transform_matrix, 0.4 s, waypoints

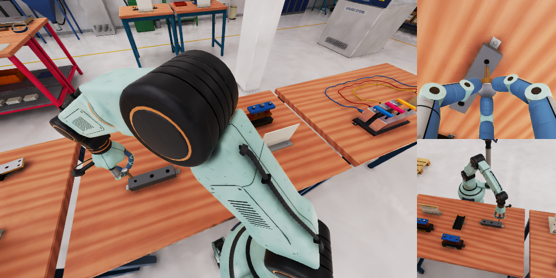R 392 394 147, 1 0 -100, 100 -1 1, 16, tips 0 -15 145, 14 8 145, -15 9 145. Base. Head -20 52. Camera 40 184 658, 58 -21 -78, -35 -94 0
matrix: 0.006 1.000 0.007 0.392 1.000 -0.006 0.004 0.394 0.004 0.007 -1.000 0.147; gripper: 0.016; thumb: 0.000 -0.015 0.145; index: 0.014 0.008 0.145; middle: -0.015 0.009 0.145
base: 0.000 0.000 0.000
head: -0.352 0.901

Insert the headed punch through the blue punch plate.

matrix: -0.020 0.952 0.305 0.471 0.984 -0.035 0.173 0.284 0.176 0.304 -0.936 0.177; gripper: 0.020; thumb: 0.000 0.011 0.128; index: -0.019 -0.011 0.117; middle: 0.019 -0.011 0.117
